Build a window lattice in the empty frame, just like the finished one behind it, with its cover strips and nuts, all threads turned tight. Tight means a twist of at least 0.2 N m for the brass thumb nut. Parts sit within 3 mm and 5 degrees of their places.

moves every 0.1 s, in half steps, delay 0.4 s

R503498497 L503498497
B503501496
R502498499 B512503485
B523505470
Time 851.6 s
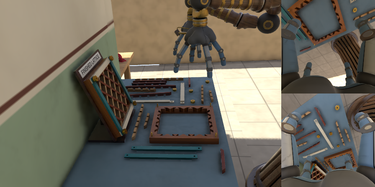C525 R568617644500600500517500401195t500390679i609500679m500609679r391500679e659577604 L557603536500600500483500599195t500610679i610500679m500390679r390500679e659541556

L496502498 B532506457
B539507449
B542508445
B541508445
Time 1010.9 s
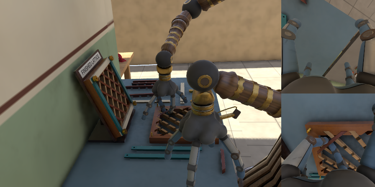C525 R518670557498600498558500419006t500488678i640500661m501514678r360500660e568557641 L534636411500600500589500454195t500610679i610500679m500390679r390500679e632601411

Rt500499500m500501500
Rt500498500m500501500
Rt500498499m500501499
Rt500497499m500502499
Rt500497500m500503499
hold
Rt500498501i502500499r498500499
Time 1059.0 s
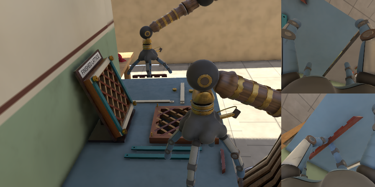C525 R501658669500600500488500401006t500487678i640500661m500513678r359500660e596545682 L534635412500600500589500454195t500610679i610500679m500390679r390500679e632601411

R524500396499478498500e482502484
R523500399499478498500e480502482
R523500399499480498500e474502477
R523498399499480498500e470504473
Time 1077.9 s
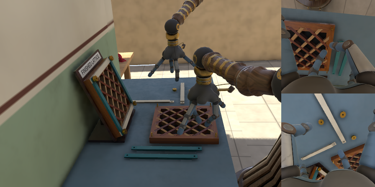C525 R532646620501600500509500400113t500428679i646500658m500560679r354500658e597535686 L552650493500600500569500427019t500519679i645500658m500481679r354500658e593568395

R420518462500504503500t500513500m500489486 L481484407498474501500i502500498
R427526464t500513496m500489489 L481484407500476500500
R435534471t500513491m500489494 L480482406500476500500
R455540480t500511488m500496498 L481482404498474501500
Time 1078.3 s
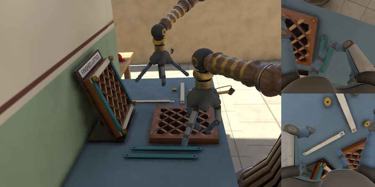C525 R513649611501600500506500400082t500442679i646500658m500544676r354500658e583539673 L547646472500600500582500442019t500519679i645500659m500481679r354500658e607562385

R476546489t500511488m500496499e481526461 L484484407498474501500
R490546498t500511492m500497499e493526475 L482482409500474500500
R500544503e495524481 L480482408499476498500
R503542503t500503501m500499499 L481482410497478500500
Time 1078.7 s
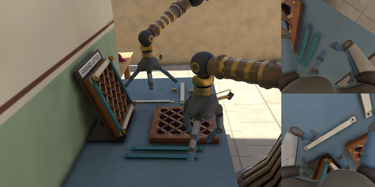C525 R497656603501600499504499400050t500460672i646500658m500530664r354500658e574546660 L542642450500600501591500459019t500519679i644500659m500481679r354500658e619558378

R503538500t500495503i498500502m500495498r502500502 L483484413498482501500e521478488
R503530500t500493502i500500499m500500501r500499500 L487486423498488501500e514478489
R503522500t500501498m500500501 L489486439498494501500e506482492
R503514503t500506498r499500499 L493490459
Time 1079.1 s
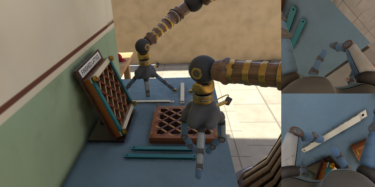C525 R495666603501600500504500400035t500472663i646500658m500527663r354500658e573551655 L538639430501600500597500477019t500519679i644500659m500481679r354500658e626554375

R503508503i503500497 L496494473
Ri503500497
Ri503500497 L502498499
hold
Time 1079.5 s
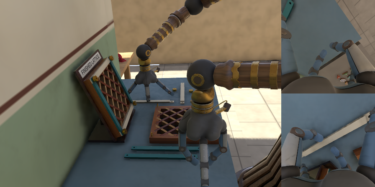C525 R495673602500600500504500400037t500469664i642500661m500526663r356500659e573554653 L534636414500600500599500485019t500519679i644500659m500481679r354500658e629550373

R501498502i503500497
Ri503500497
Ri503500498
L503498503
